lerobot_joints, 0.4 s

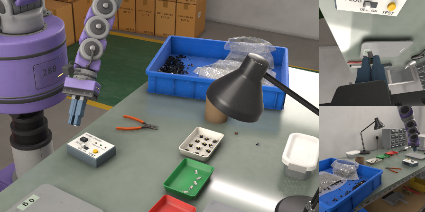R joints 0 17 -31 36 2 -3 -62, 420 -161 146, 20 -62 -76, 95 31 0, 6. Torso joints 154. Base. Camera 1186 -917 798, -46 74 -49, 84 54 2
{"j1.pos": 0.0, "j2.pos": 16.8, "j3.pos": -30.8, "j4.pos": 35.6, "j5.pos": 1.7, "j6.pos": -2.8, "j7.pos": -61.9, "grip.pos": 7, "t1.pos": 153.7, "forward.pos": 0.0, "left.pos": 0.0, "turn_left.pos": 0.0}

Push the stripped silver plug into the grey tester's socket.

{"j1.pos": -5.4, "j2.pos": 20.0, "j3.pos": -36.1, "j4.pos": 31.3, "j5.pos": -7.1, "j6.pos": 8.9, "j7.pos": -30.7, "grip.pos": 0, "t1.pos": 153.5, "forward.pos": 0.0, "left.pos": -0.1, "turn_left.pos": 0.0}
